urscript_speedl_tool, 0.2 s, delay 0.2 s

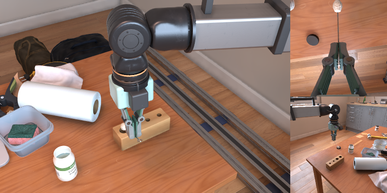R -26 498 497, 1 100 -2, 92 0 39, 1. Camera 655, 0 64 77, 100 0 0

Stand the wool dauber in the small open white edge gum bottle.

speedl(in_tool([0.031, -0.132, -0.058, 0.07, -0.70, 0.21]), a=5)
rq_move(254)
